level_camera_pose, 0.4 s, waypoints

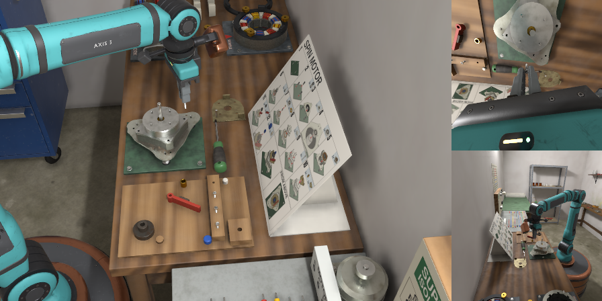R -116 836 986, 0 100 -1, -42 1 91, 8. Camera 1801, -1 73 69, 100 1 0
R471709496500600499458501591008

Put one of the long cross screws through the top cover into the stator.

R469721501500600500462500593000
